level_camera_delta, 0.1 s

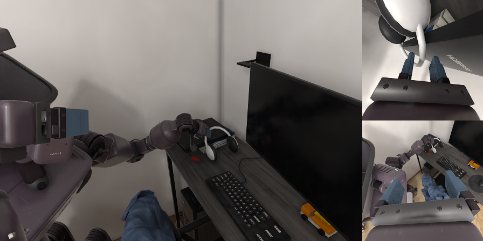R -217 149 307, 24 46 85, 97 -5 -24, 94. L 73 591 949, 56 68 48, -78 24 57, 36. Camera 1456, -4 47 88, 100 9 0

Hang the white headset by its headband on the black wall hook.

L503503502
